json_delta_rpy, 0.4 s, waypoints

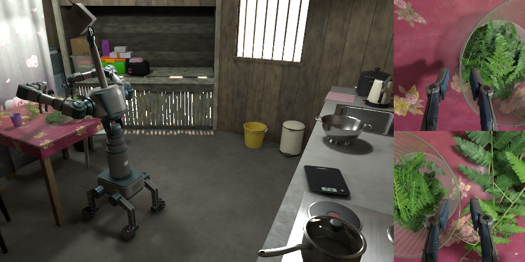R 621 -102 123, 26 8 -96, 0 -100 -8, 34. L 618 140 124, 26 -8 -96, 0 -100 8, 34. Base. Camera -1509 1403 928, 45 -79 -41, -87 -50 0

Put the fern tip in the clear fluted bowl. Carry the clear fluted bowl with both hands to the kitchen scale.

{"right": {"position": {"x": 8.9, "y": 1.4, "z": -32.8}, "rotation": {"roll": -0.3, "pitch": 0.1, "yaw": -0.1}}, "left": {"position": {"x": 9.6, "y": -3.2, "z": -31.4}, "rotation": {"roll": -0.1, "pitch": -0.2, "yaw": -0.2}}, "base": {"forward": 0.0, "left": 0.1, "turn_left": 0.0}}
